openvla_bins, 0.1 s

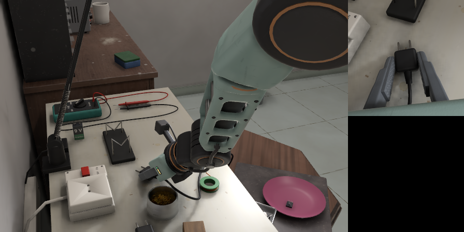R -63 132 835, -57 36 74, 64 -37 67, 33. Camera 533, 0 -87 -49

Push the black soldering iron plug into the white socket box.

128 126 126 124 129 132 0
